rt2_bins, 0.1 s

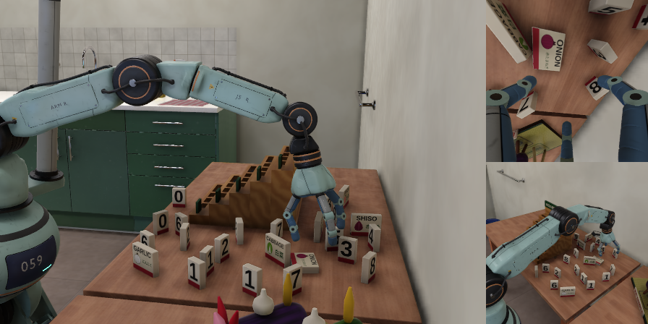R 695 212 923, 25 -2 -97, 96 10 24, 105, tips 0 -61 147, 53 30 147, -53 30 147. Base. Camera 975 -801 1333, -41 88 -24, 91 42 0

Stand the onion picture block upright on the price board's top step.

0 120 129 127 127 136 138 65 128 128 128 128 128 128 128 128 128 128 128 128
